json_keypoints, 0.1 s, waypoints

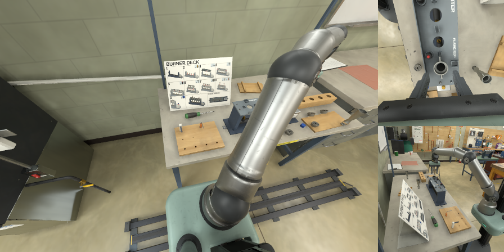R 423 -474 235, 1 0 -100, 100 0 1, 48. Base. Camera 5 135 635, 59 -12 -80, -20 -98 0
{"arm": {"points": [422.5, -473.8, 355.3, 389.1, -473.9, 235.1, 457.4, -474.0, 235.5]}, "base": [0.0, 0.0, 0.000]}

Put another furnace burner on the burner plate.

{"arm": {"points": [423.4, -474.0, 354.6, 389.3, -473.5, 234.6, 457.6, -474.1, 234.6]}, "base": [-0.1, -22.9, 0.000]}
